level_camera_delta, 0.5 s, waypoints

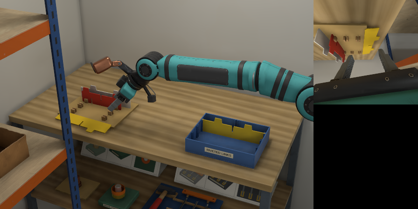R -169 828 1525, -62 75 25, -24 13 -96, 63. Camera 944, -1 48 88, 100 2 0

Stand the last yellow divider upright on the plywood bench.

R388529526504528501500
